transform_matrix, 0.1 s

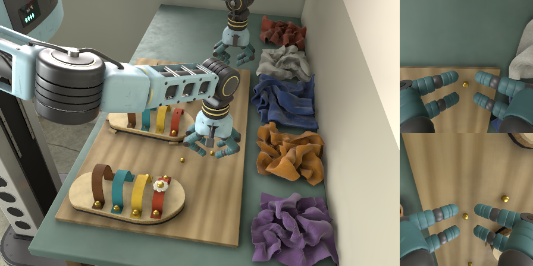R 538 -106 36, -1 0 -100, -100 1 1, 20, tips 19 -18 109, 19 18 109, -19 18 109, -19 -18 109. L 562 309 33, 0 0 -100, 100 0 0, 20, tips 18 18 109, 19 -18 109, -19 -18 109, -19 18 109. Base. Camera 569 -697 663, -7 72 -69, 99 14 4
right matrix: -0.005 -1.000 -0.007 0.538 -1.000 0.005 0.001 -0.106 -0.001 0.007 -1.000 0.036; gripper: 0.020; thumb: 0.019 -0.018 0.109; index: 0.019 0.018 0.109; middle: -0.019 0.018 0.109; ring: -0.019 -0.018 0.109
left matrix: 0.000 1.000 0.004 0.562 1.000 0.000 0.000 0.309 0.000 0.004 -1.000 0.033; gripper: 0.020; thumb: 0.018 0.018 0.109; index: 0.019 -0.018 0.109; middle: -0.019 -0.018 0.109; ring: -0.019 0.018 0.109
base: 0.000 0.000 0.000

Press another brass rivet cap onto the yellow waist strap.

right matrix: -0.005 -1.000 0.000 0.540 -1.000 0.005 0.000 -0.107 0.000 0.000 -1.000 0.034
left gripper: 0.021
